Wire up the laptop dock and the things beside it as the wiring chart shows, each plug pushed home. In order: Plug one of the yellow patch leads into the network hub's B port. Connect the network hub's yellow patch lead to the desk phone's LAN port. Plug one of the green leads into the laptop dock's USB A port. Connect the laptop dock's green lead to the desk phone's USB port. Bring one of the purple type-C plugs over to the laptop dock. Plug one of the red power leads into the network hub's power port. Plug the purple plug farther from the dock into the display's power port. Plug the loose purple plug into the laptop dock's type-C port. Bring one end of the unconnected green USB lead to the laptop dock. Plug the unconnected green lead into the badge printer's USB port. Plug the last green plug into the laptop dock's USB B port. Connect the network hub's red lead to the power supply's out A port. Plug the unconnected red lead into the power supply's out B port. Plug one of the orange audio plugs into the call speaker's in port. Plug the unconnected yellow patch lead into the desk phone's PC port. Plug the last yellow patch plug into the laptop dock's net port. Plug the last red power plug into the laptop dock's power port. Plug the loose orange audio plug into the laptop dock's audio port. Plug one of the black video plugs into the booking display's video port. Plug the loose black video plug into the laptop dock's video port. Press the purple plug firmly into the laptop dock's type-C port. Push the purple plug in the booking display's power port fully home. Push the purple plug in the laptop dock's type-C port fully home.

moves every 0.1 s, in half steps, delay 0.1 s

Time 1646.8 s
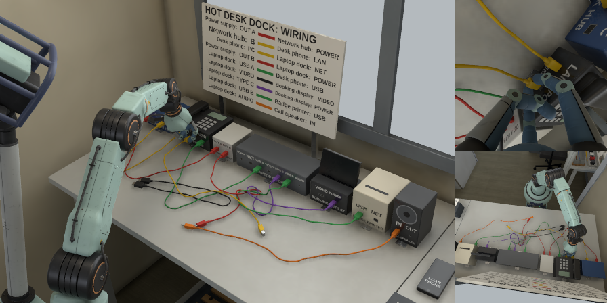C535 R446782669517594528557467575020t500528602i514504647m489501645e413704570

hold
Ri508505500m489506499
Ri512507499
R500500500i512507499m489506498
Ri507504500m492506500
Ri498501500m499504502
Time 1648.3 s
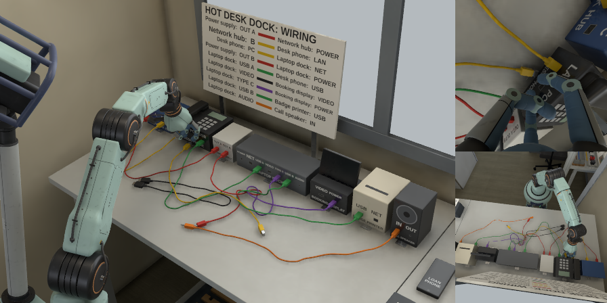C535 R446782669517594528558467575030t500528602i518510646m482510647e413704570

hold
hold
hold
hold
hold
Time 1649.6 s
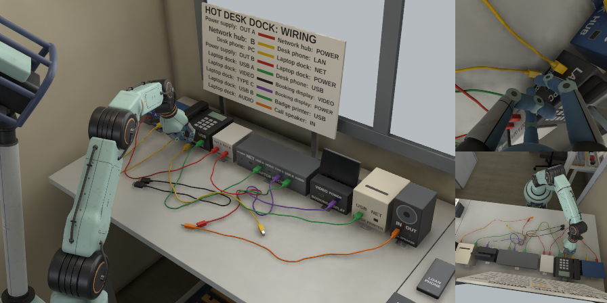C535 R443781665519595526558468574023t500528602i514508646m487507647e411701567

R485510479497486499500
R489514481499482498500
R492518486500484500500
R496520493498490501500
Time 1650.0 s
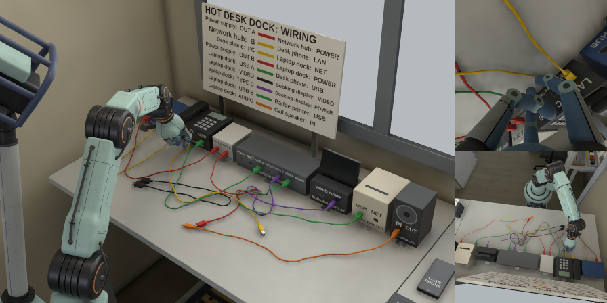C535 R440784661517595527550468581023t500529602i514508646m487507647e411698564

R500520496498496501500
R500520500
hold
hold
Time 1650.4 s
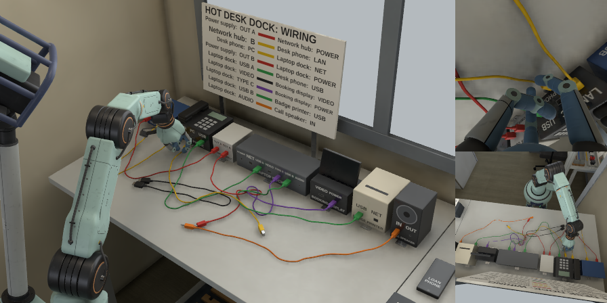C535 R439788660516595527548469582023t500528602i514508646m487507647e411698564

R500500500
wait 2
R500504500
R500506500
R500508500
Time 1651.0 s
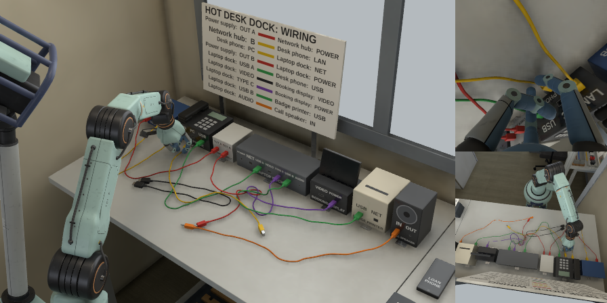C535 R439788660515595527548469582023t500529602i514508646m487507647e411698564

R500508500
R500508500
R500506500
R500500500m499501500
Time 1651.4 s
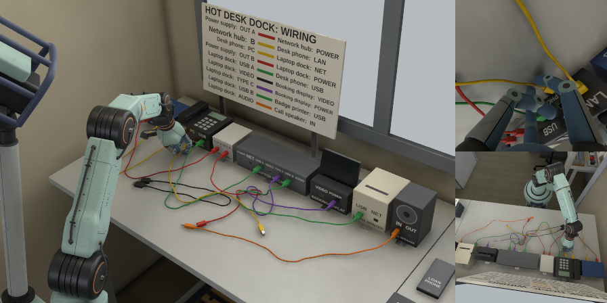C535 R439790660516595527548469582023t500528602i514508646m487507646e411699565

hold
Rm498501501
Rm499500500
Rm500500501
Rm501499500
hold
R500500500
R500498500
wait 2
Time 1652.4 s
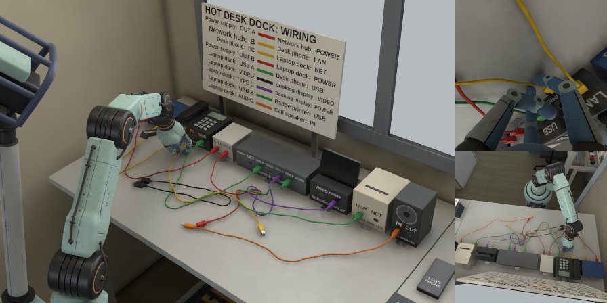C535 R439789660516595527548469582023t500529602i514508646m487507647e411698565

hold
hold
Ri492495499m508496499
hold
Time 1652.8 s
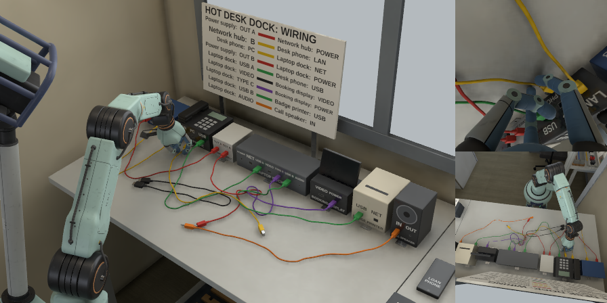C535 R439789660516595527548469582023t500528602i513508646m487507647e411698565

hold
hold
hold
Rm505498497
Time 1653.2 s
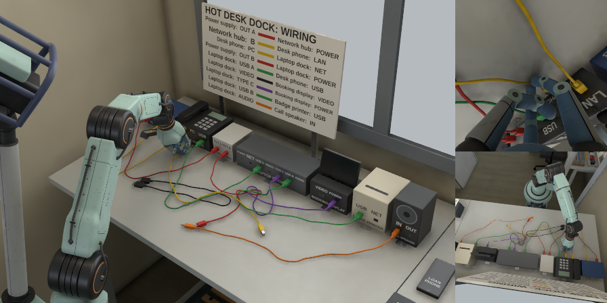C535 R439789660516595527548469582015t500528602i509504647m492504647e411698565

Rm507497496
Rm506498496
Rm503499498
Ri495500498m502500499
Ri493500498
Ri496500499m502500500
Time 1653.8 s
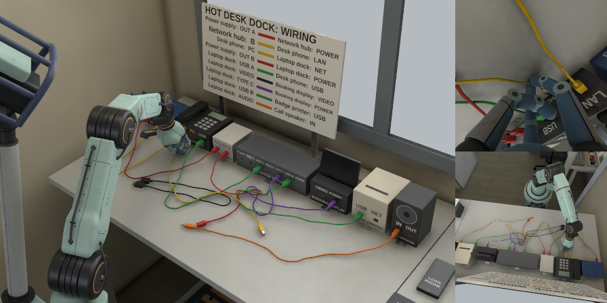C535 R439789660516595527548469582014t500529602i508503646m493503646e411698565

Ri497500499
Ri495500497
Ri493499496
hold
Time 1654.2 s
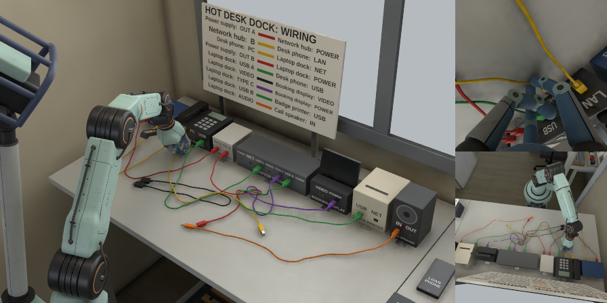C535 R439789660516595527548469582014t500528602i507504646m492503647e411698565

R499500498i497499499m504499498
R496498493i498500499m507499496
R491494489502502499500m508499495
R490494487502504499500i498500499m504500498
R489494485500504500500m501500499
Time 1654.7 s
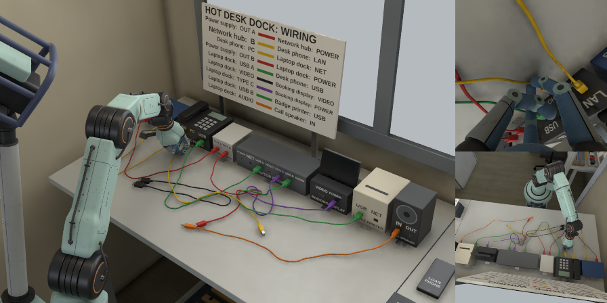C535 R438789659516595527548469582013t500529602i508503646m494503645e411697563

R485498483500504500500m500499500
R485500483500504500500
R486502485500504500500m501500500
R488504484498504501500
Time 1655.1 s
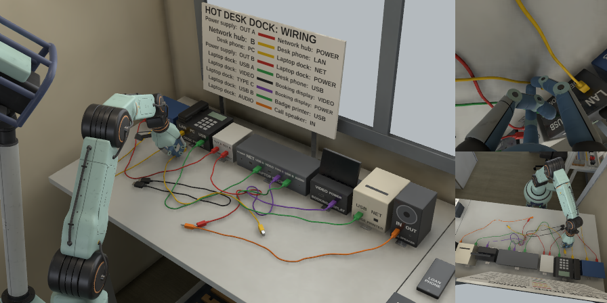C535 R436788655517595527551468580013t500528602i508503646m493503646e409694560

R489502485498504501500
R491502489
hold
R500500500500500500500
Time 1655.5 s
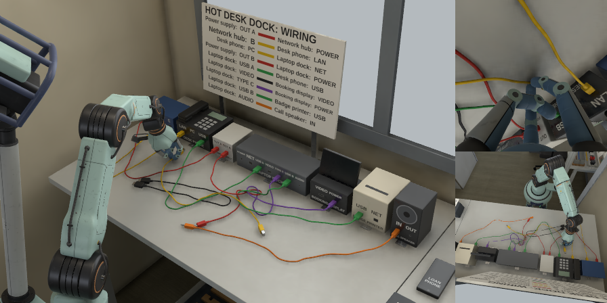C535 R433789652517595526553469579013t500529602i507504646m493503646e409693559

R500500500
hold
hold
hold
Ri511507501m489507501
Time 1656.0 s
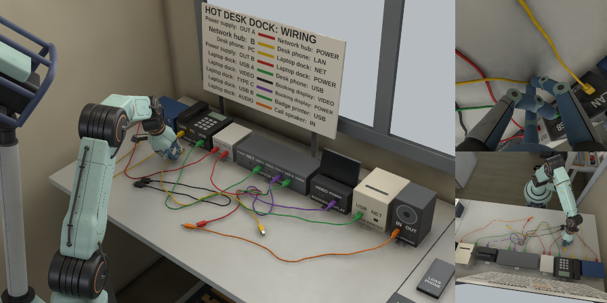C535 R433789652517595526553469579013t500529602i507504646m493503646e409693558

hold
hold
hold
Rm498501500
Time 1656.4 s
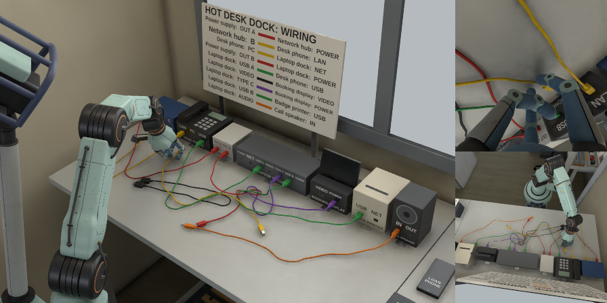C535 R433789652517595526553469579028t500529602i517510647m484509647e409693558

hold
hold
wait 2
R501488502
R503472505
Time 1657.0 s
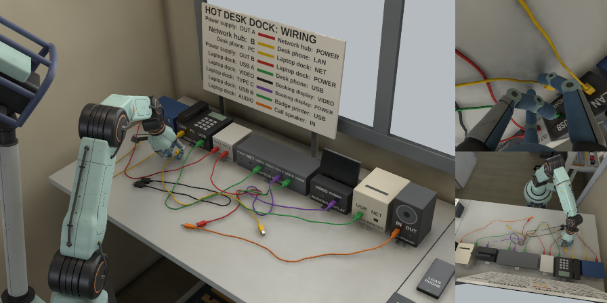C535 R433788652517595526553469579031t500529602i518511647m482510647e409693558

R509452516500502500500
R514444529500504500500
R519472537500506500500
R521510536500506500500
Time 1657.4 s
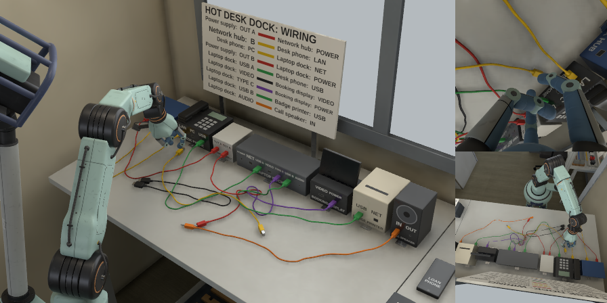C535 R436778657518595526554469578031t500529602i518511647m482510647e408693559

R514522524500504500500
R505520509
hold
hold
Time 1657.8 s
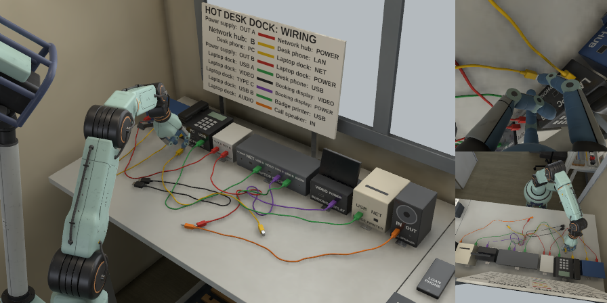C535 R438783661518595525556469577031t500529602i518511647m482510647e410697564

R500500500
hold
hold
hold
R499504498
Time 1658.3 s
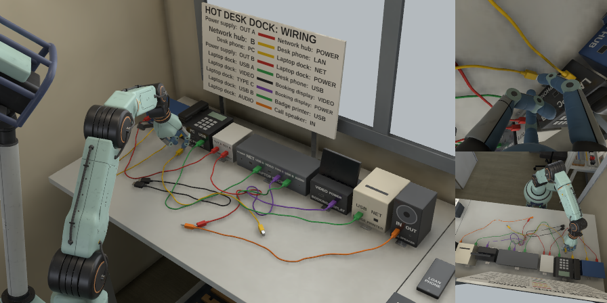C535 R438783661518595525556469576031t500528602i518511647m482510647e410697564

R499506498500498500500
R496508498500496500500
R496508498500494500500
R496506498
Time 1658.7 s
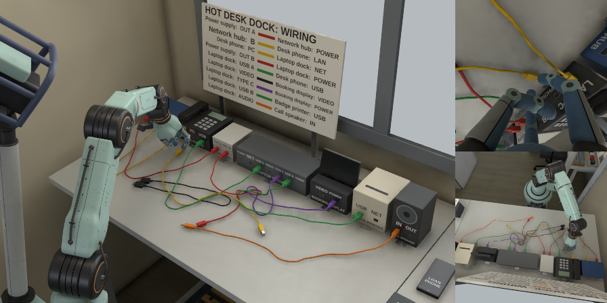C535 R438784661518595525555469577031t500529602i518511647m482510647e410697564

R498506497500496500500
R498508497500496500500
R499508498500496500500
R499510498
